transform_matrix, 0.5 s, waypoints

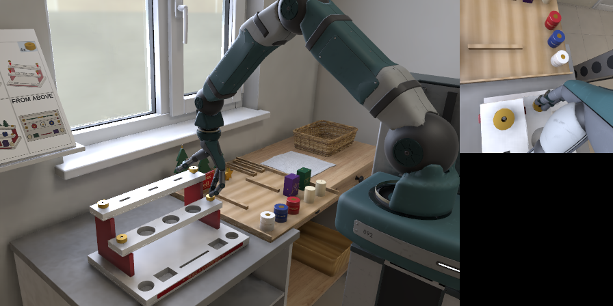R 51 -567 966, 41 -44 -80, -54 59 -60, 96, tips 15 -12 123, 24 104 125, 6 105 125. Base. Camera 763 197 1439, -70 -63 -35, -68 73 3
matrix: -0.740 -0.537 0.405 0.051 -0.673 0.594 -0.441 -0.567 -0.004 -0.599 -0.801 0.966; gripper: 0.096; thumb: 0.015 -0.012 0.123; index: 0.024 0.104 0.125; middle: 0.006 0.105 0.125
base: 0.000 0.000 0.000

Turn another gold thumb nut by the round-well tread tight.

matrix: -0.741 -0.536 0.404 0.052 -0.671 0.590 -0.449 -0.568 0.002 -0.604 -0.797 0.970; thumb: 0.015 -0.012 0.124; index: 0.024 0.106 0.125; middle: 0.007 0.123 0.121
